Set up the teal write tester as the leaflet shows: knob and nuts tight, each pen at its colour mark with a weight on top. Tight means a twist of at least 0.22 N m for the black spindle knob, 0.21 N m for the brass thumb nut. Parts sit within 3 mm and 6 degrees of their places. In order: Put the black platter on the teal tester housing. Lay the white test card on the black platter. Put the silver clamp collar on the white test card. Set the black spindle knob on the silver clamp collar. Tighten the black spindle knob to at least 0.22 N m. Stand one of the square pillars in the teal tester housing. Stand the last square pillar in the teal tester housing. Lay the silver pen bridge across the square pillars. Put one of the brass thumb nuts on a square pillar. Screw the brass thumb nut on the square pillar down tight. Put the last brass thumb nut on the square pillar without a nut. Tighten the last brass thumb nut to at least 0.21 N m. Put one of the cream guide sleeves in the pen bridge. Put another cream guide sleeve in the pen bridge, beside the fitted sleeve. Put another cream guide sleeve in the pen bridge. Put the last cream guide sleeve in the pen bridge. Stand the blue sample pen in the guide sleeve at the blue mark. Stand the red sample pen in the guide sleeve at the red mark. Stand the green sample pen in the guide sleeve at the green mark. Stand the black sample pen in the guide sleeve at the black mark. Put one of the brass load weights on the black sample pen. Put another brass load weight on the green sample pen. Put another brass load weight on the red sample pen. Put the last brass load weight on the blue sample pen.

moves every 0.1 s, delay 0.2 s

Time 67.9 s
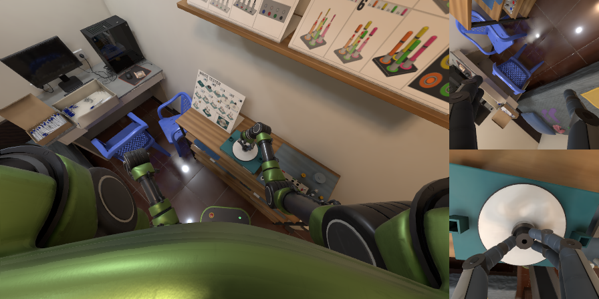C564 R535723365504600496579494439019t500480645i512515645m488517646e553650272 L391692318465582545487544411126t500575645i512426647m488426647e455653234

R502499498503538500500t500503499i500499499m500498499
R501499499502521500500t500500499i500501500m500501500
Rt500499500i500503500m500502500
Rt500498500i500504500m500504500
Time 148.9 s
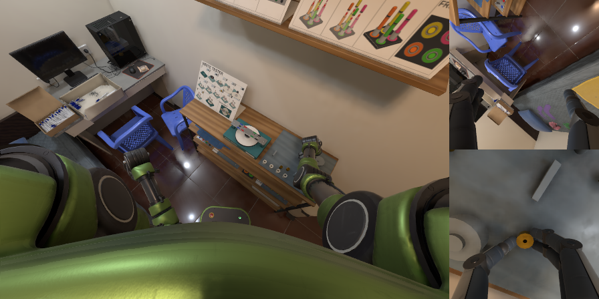C564 R637739350500600500400500504019t500481645i512517646m488518647e581640286 L390692318465582545487544411126t500575645i512426647m488426647e455653235

R499492499t500509497i500492498m500490497
R499481499i500493498
R490469503500496500500
R475461509499489500500
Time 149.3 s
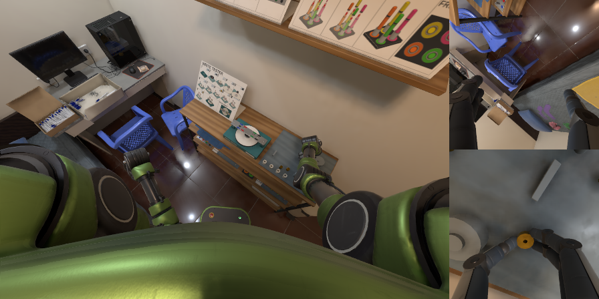C564 R636738350500600500400500504018t500482644i512517646m488518646e580641284 L390692318465582545487544411126t500575645i512426647m488426647e455653235

R456460515499481501500
R441463519499474501500
R432467522499470502500t500511496i500492497m500490496
R427470523499468502500t500512496i500491497m500489496
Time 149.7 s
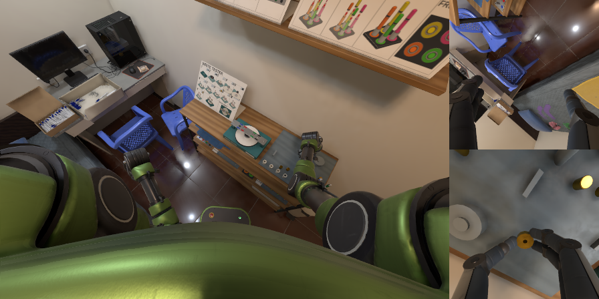C564 R625725355500600499401500486018t500482644i512517646m488518646e571647277 L390692318465582545487544411126t500575645i512426647m488426647e455653235

R426472524499467502500
R424474524499467502500
R424475524500466502500t500511496
R423477524500466503500
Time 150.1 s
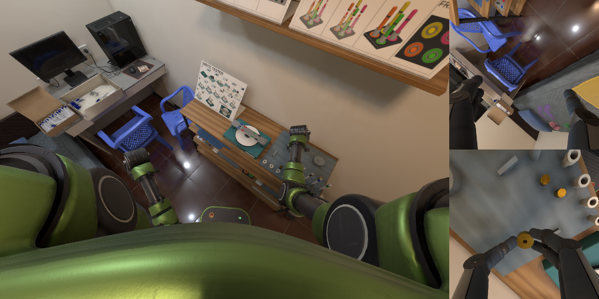C564 R604716362499600498411498455018t500482644i512516646m488518646e563650273 L390692318465582545487544411126t500575645i512426647m488426647e455653235

R425480523500466503500
R427485522500467502500
R435492519500470502500
R447501515500476501500
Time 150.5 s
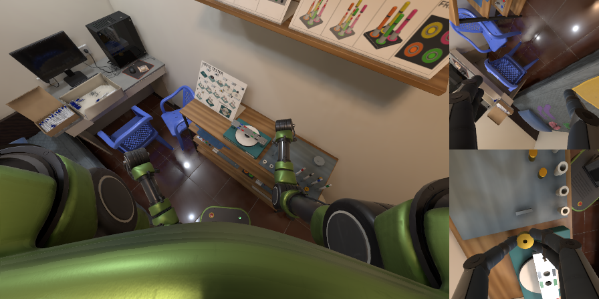C564 R575709371498600496439496421018t500482644i512516646m488518646e558650273 L390692318465582545487544411126t500575645i512426647m488426647e455653235

R464505510501483501500
R481505505
hold
Rt500507498i500495498m500492497
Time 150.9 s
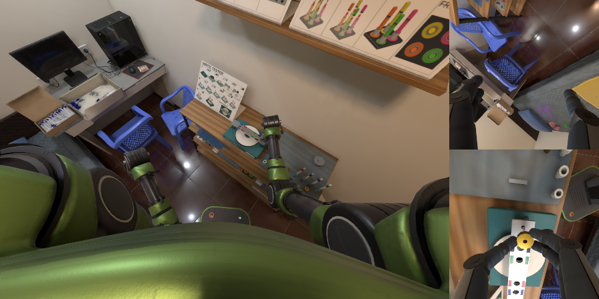C564 R562709375499600496457496410018t500482644i512516646m488518646e555649275 L391692318465582545487544411126t500575645i512426647m488426647e455653235

hold
hold
Rm500492498
hold
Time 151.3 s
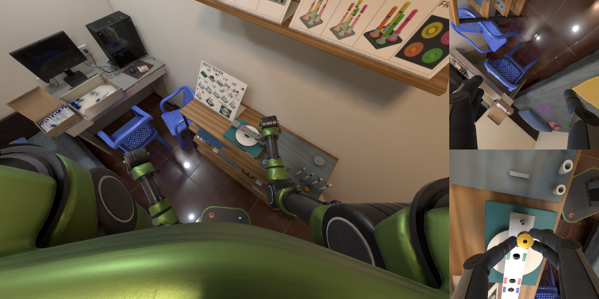C564 R561710376498600496459496409019t500481645i512516646m488518646e555649275 L390692318465582545487544411126t500575645i512426647m488426647e455653235

hold
hold
hold
hold
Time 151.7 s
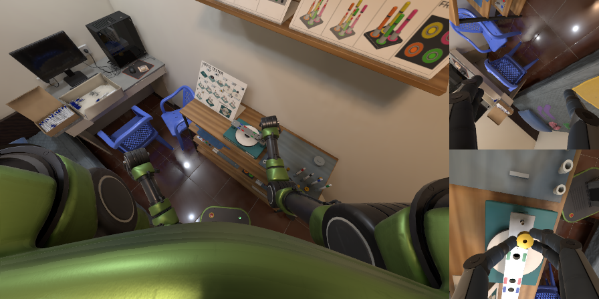C564 R561710376498600497459496409019t500481645i512517646m488518647e555649275 L390692318465582545487544411126t500575645i512426647m488426647e455653235

hold
R505501497
R510503495501500500500
R514505493
R514505493502500501500t500506498i500496499m500493497
R510504495
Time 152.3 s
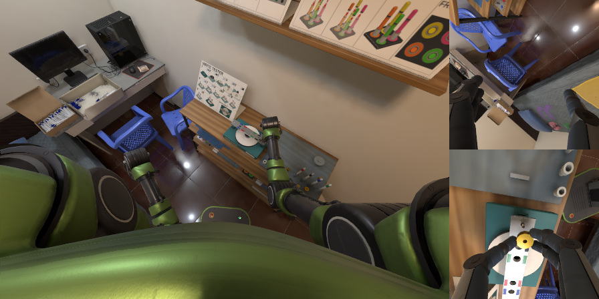C564 R564711374498600497459497409019t500481645i512517646m488518647e556650274 L391692318465582545487544411126t500575645i512426647m488426647e455653235

R505504497
R502505499t500507498
R500507499i500495499m500492498
R500505499
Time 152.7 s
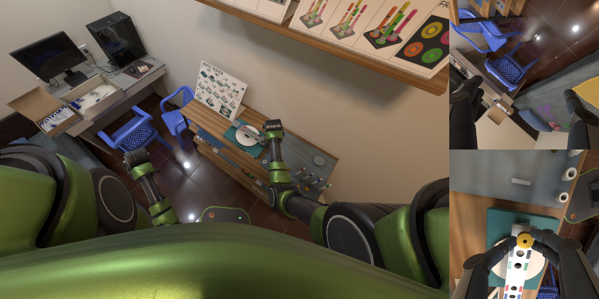C564 R566713374497600498459497409019t500481645i512517646m488518646e556650272 L390692318465582545487544411126t500575645i512426647m488426647e455653235

hold
Ri500495498
hold
Ri500496498m500493497
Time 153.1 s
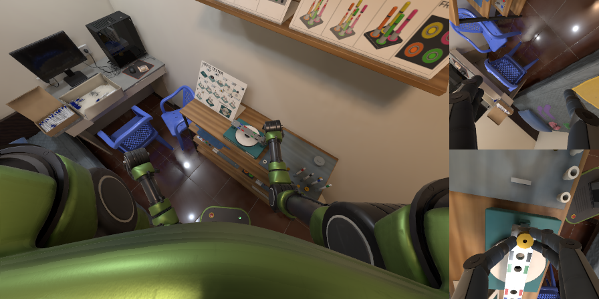C564 R566714374497600498459497409019t500481645i512516646m488518647e556650272 L390692318465582545487544411126t500575645i512426647m488426647e455653235

Rt500506498i500496499
R500500499m500493498
R500501499
R500501499500508500500
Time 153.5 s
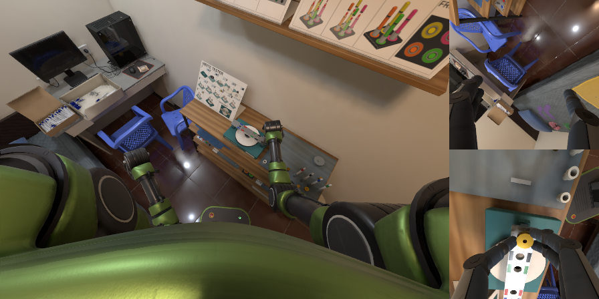C564 R566714374497600498459497409019t500481645i512517646m488518646e556650272 L390692318465582545487544411126t500575645i512426647m488426647e455653235

R501501499500521500500
R501500499500539500500
R501499499499556500500
R501499499500567499500
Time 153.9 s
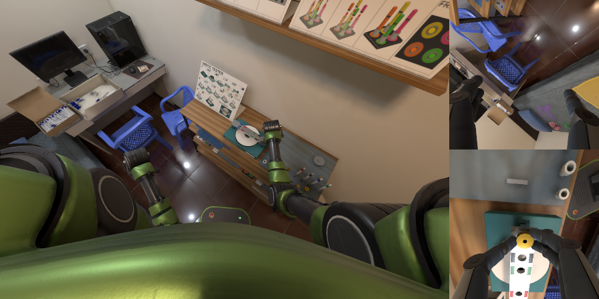C564 R566715373496600499442497419019t500481645i512516646m488518647e556650274 L390692318465582545487544411126t500575645i512426647m488426647e455653235

R501499499500573499500
R501499498500574499500t500507498m500492497
R501498498500575499500t500508498i500495498m500491497
R500498498499575499500t500509497
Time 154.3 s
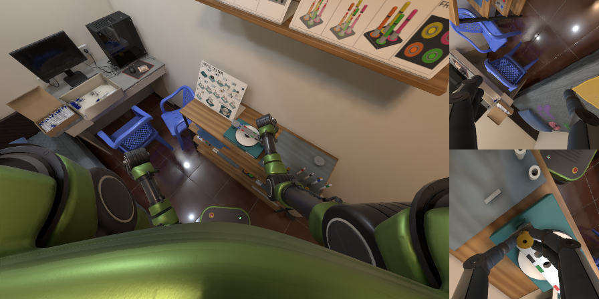C564 R566715373496600501401496485019t500481645i512516646m488518647e554645284 L391692318465582545487544411126t500575645i512426647m488426647e455653235

R500498498499575499500t500508497
R500498498499575500500
R499498498499574500500
R499498498499574500500
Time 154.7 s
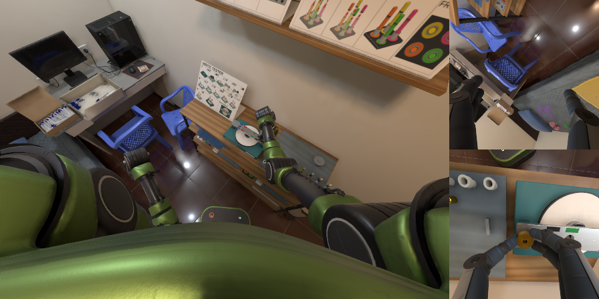C564 R566715373499600504432496573018t500482645i512516646m488517647e554636298 L391692318465582545487544411126t500575645i512426647m488426647e455653235

R499498498499575500500i500494498
R499498498499575501500
R498498499500575501500t500509497
R498498499500575501500
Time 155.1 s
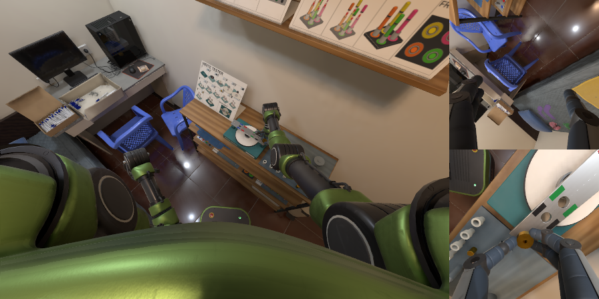C564 R565715373503600503501497600018t500482645i512516646m488517647e559629307 L390692318465582545487544411126t500575645i512426647m488426647e455653234

R499498500500575501500
R499498500501575502500
R499498500501575501500
R499498500501575501500
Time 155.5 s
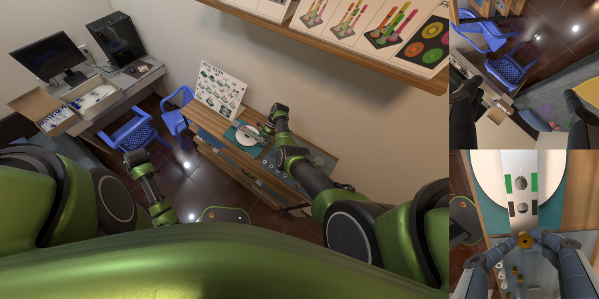C564 R565715373504600500583496556018t500482645i512516646m488517647e564633302 L390692318465582545487544411126t500575645i512426647m488426647e455653234

R500498501501575501500
R500498501501575501500
R500498500501575501500
R501498500501575501500
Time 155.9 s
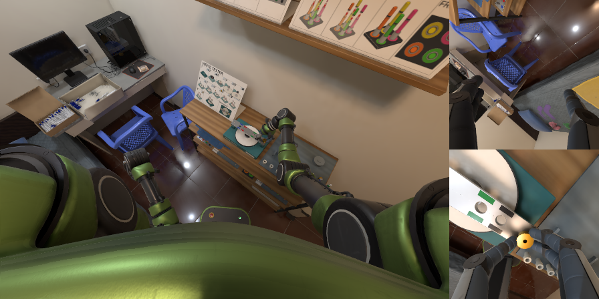C564 R565715374504600497596496473018t500482645i512516646m488517647e564642289 L390692318465582545487544411126t500575645i512426647m488426647e455653235

R501499499501575501500
R501499499502569500500
R500499498502560500500
R500499498502544500500t500504499i500497499m500495498
